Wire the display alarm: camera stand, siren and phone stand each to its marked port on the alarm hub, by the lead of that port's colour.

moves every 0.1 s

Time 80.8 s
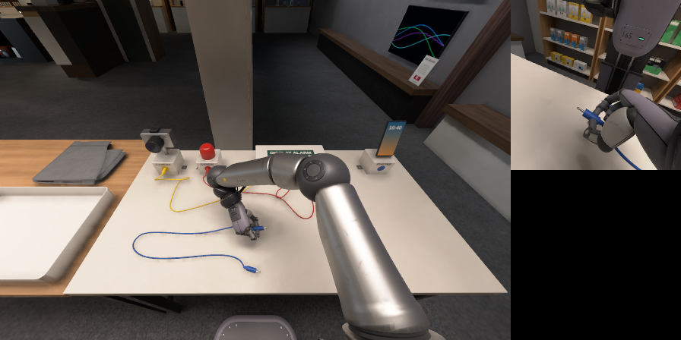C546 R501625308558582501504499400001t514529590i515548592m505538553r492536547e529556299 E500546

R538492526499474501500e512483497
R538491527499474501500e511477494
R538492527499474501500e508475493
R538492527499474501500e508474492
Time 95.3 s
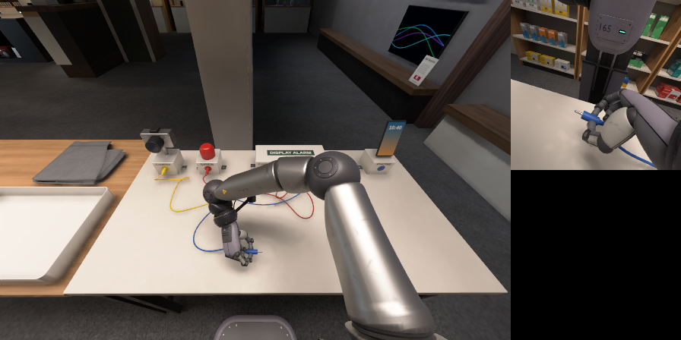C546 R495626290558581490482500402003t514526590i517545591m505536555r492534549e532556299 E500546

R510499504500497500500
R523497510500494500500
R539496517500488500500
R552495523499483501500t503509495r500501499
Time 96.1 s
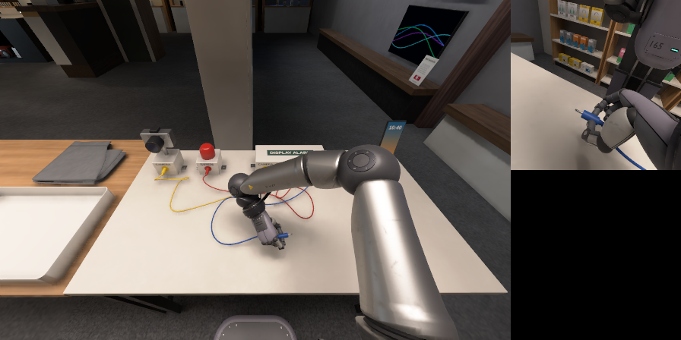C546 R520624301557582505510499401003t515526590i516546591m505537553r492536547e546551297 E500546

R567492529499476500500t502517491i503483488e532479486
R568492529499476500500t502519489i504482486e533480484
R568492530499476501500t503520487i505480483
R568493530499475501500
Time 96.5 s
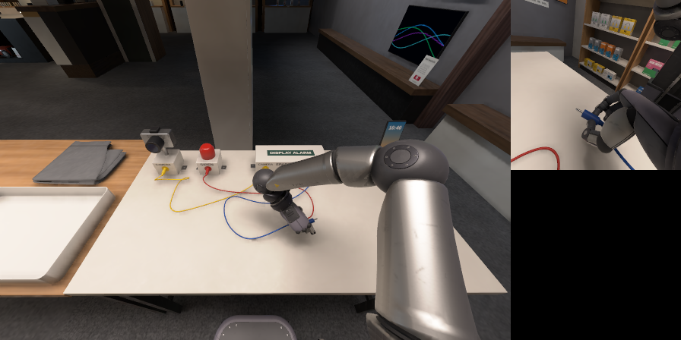C546 R539623310554582517532498405002t515527590i516546591m505537553r492536547e557545293 E500546

R568494530499475501500
R568495530499475500500
R568498530500476500500
R569500530500476500500
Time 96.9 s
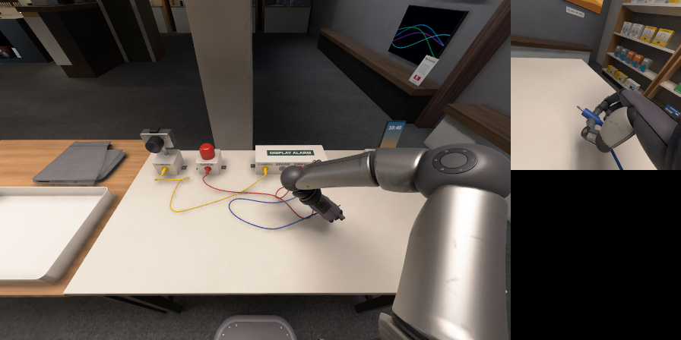C546 R563621321546584531559498419002t517528589i516546591m505537553r492536547e569542286 E500546

R569503530500476501500
R569504530499475501500
R568505530499475501500
R568505530499475500500
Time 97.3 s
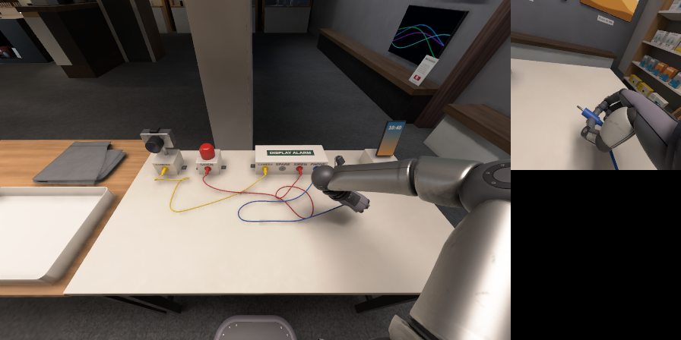C546 R584623331535585540577498437001t518528589i516546591m505537553r492536547e580542278 E500546

R568505531500476500500
R569505531500476500500
R570505531500476501500t500519488
R569506531500475501500
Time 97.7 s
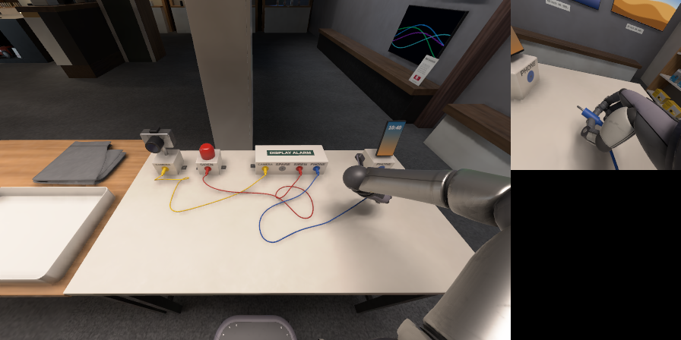C546 R605625341523585547591499458001t518528589i516546591m505537553r492536547e588545271 E500546

R567506532500476501500
R563507533500477500500
R552509535500480500500
R539511536500484500500
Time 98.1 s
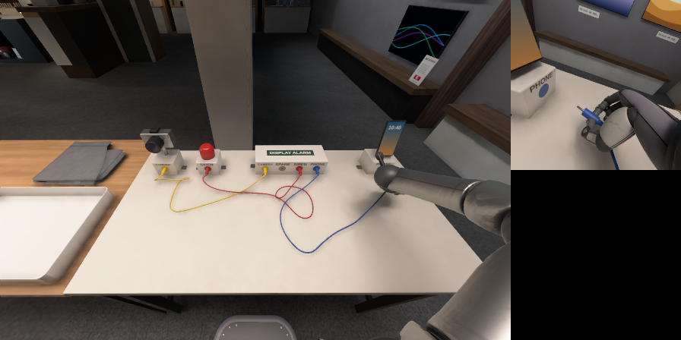C546 R624628351509586550598500482001t517528589i516546591m505537553r492536547e592551269 E500546

R523511533501489500500
R511509528501493500500
R503506519501496500500
R500503511t499517489i505480484r500501500
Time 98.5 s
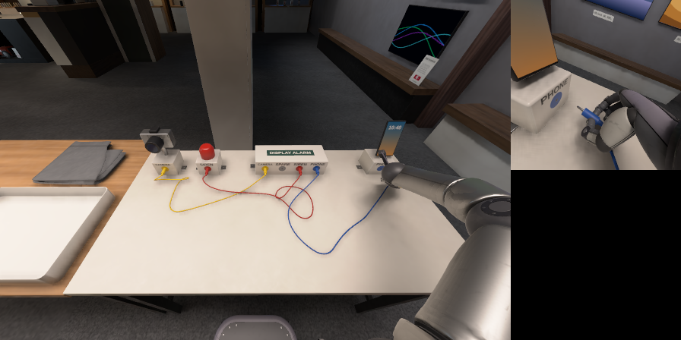C546 R630631359504586551600500491001t517528589i516546591m505537553r492536547e590557275 E500546

Rt498513493i504484488m500501499r500501499
Rt498508495i503487491m500501498
Rt498506497i503489493m500501499
hold
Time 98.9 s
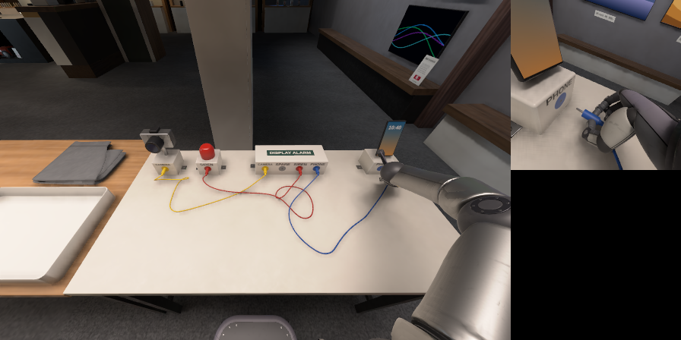C546 R630632361504586551600500492003t515527590i516546592m505538551r492537546e589558276 E500546

Rt499507496m500500501r500500501
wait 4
R499498499
hold
hold
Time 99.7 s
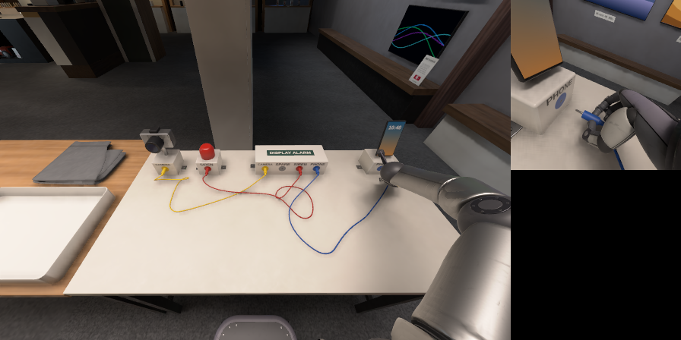C546 R630631361504586551600500492003t514527590i515546592m505538552r492537547e589558276 E500546

hold
R501498506500498500500
R502498513500497500500
R502498517500496500500
R501498517
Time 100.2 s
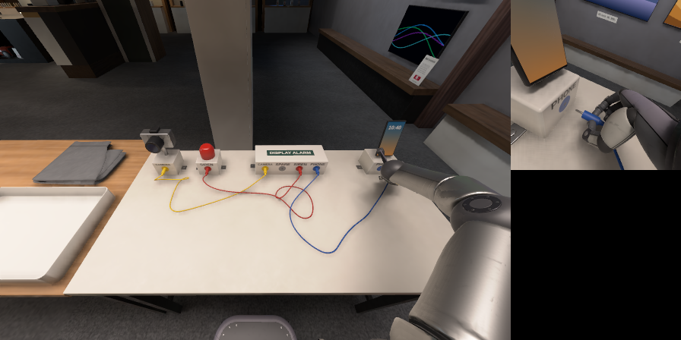C546 R631631364503586551600500495003t514527590i515546592m505538552r492537547e588560278 E500546

R500498512
hold
hold
hold
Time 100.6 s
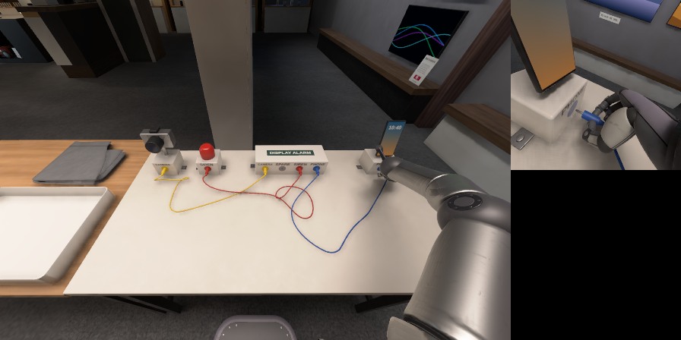C546 R631631367502586551600500496003t514527590i515546592m505538552r492537547e586562280 E500546

R499499500
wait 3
R499498500
R499499502
R499499503
R499499504
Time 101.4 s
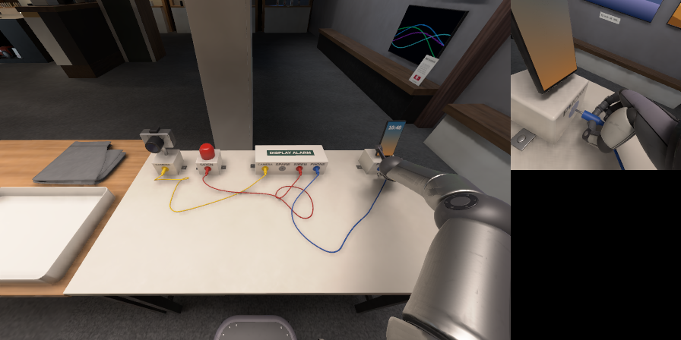C546 R631631368502586551600500496003t514527590i515546592m505538552r492537547e586563281 E500546

R499499505
R499498505
R498498506
R496499507
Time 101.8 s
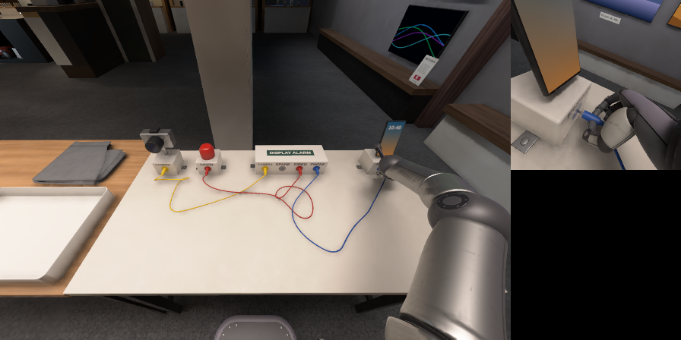C546 R631631370502586551600500496003t514527590i516546592m505538552r492537547e584564282 E500546

R495499509t501510495i503487491
R494499510t502512494i504485489
R495499512t502514492i504483487
R495499513t503517491i505481486
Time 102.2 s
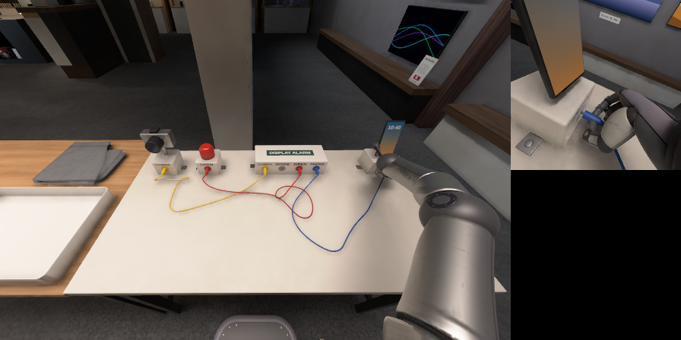C546 R631631372502586551600500495003t514527589i516546591m505538552r492537547e583566285 E500546

R494499513t503519489i505480483
R494499512i505479482
hold
Rt504520488i505479483
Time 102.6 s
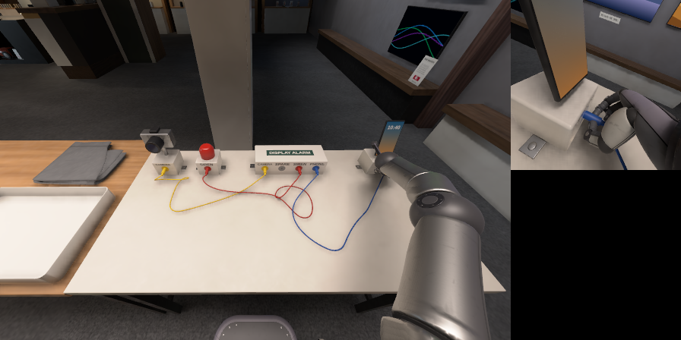C546 R631632374502586551600500495002t513527589i516546591m505538552r492537547e581568287 E500546

hold
hold
R496498504
R498498500
R499498497
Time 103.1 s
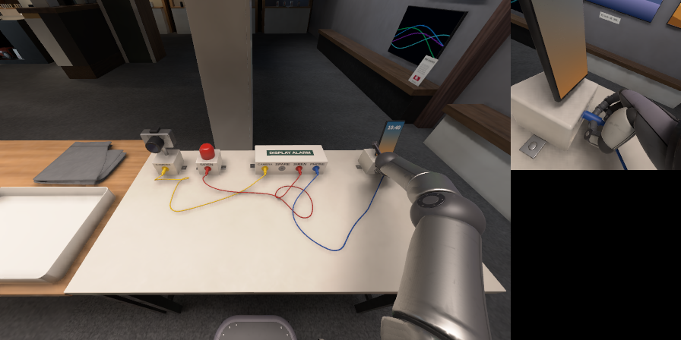C546 R631631374502586551600500495002t512528589i516546592m505538552r492537547e581568286 E500546

R499498496
hold
hold
hold
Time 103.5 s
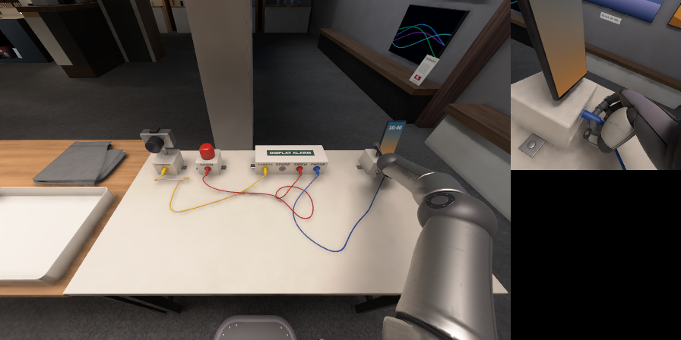C546 R631631372502586551600500496002t514528590i516546592m505538552r492537547e583566284 E500546

hold
R498497498t503516492i504483488
Rt500506497i501493496
Rt500499500i500501500
R499496497t500498500i500502500
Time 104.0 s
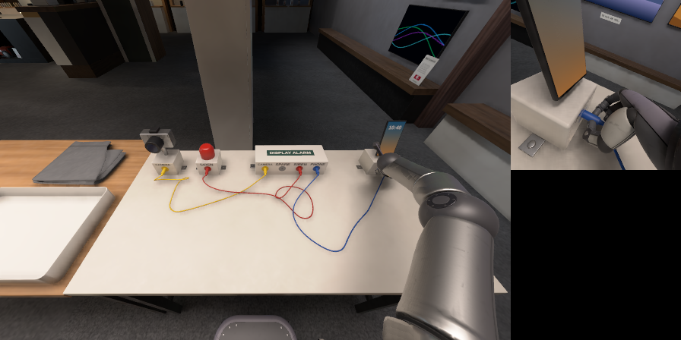C546 R631631372502586551600500496004t514526590i515548593m505538552r492537547e583566284 E500546

R499490493t500497499i500502499
R500482486t500496499i500503499
R500472476t500493501i499510499m500499504r500498504
R500465466t500496501i499509500m500500505r500499504
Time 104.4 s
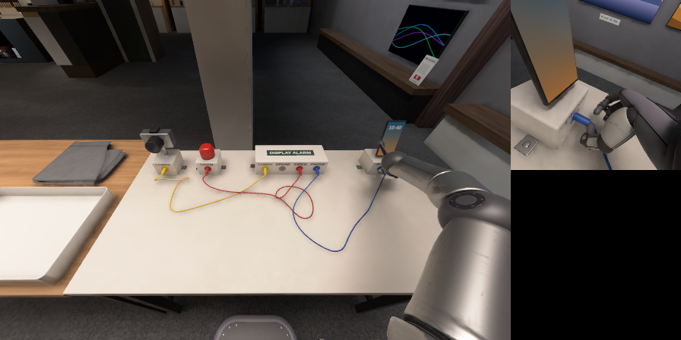C546 R631626368502586551600500496014t514520590i515555592m505538555r492535549e586561280 E500546

R500463456t500499501i499505500m500500505r500499504
R500463451m500500505r500499504
R499467450m500499504r500499504
R498471452m500499504r500499503
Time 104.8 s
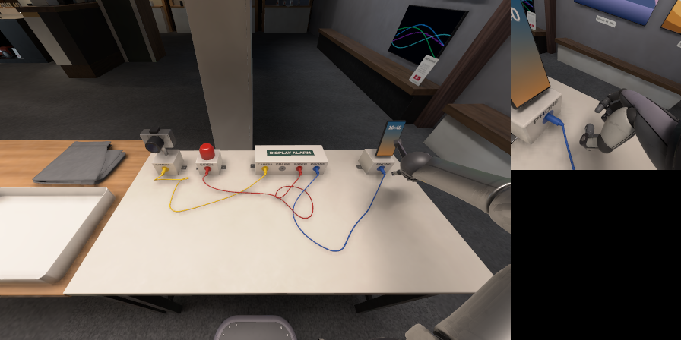C546 R632614353502586552600500496015t514521591i514558592m505537561r492534554e595550264 E500546

R498477458r500499502
R497481466
R498488478
R498493488
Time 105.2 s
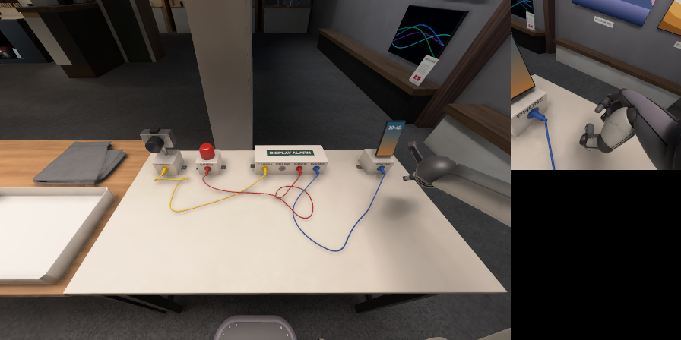C546 R631609343502586552600500496014t514521591i514558592m505537562r492533555e601550250 E500546

hold
hold
hold
hold
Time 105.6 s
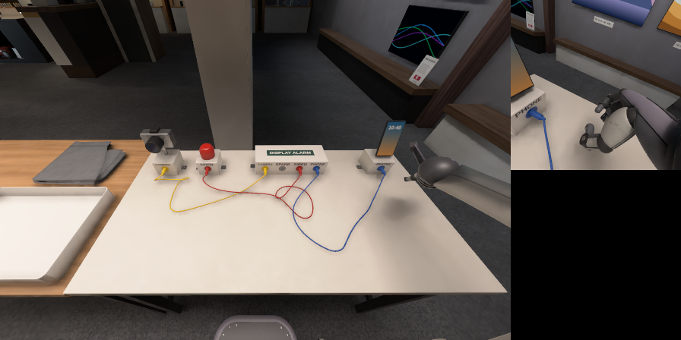C546 R631609342502586551600500496014t514521591i514558592m505537562r492533555e601550248 E500546

hold
hold
hold
hold
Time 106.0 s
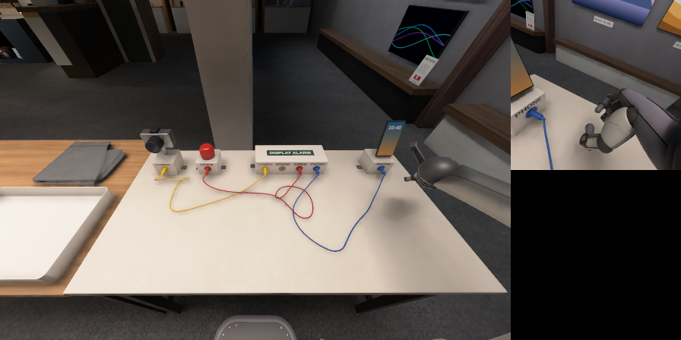C546 R631609342502586551600500496014t514521591i514558592m505537562r492533555e601550248 E500546

hold
hold
hold
hold
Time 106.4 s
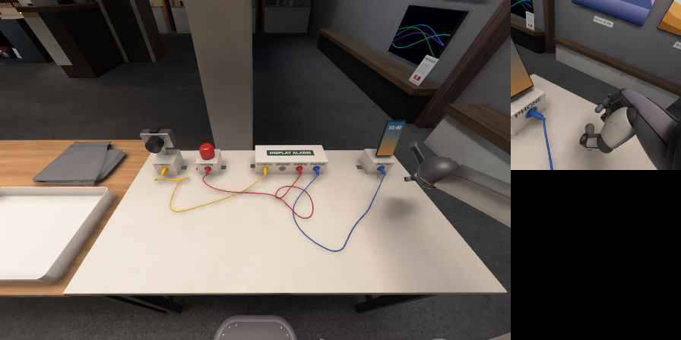C546 R631609342502586551600500496014t514521591i514558592m505537562r492533555e601550248 E500546

done
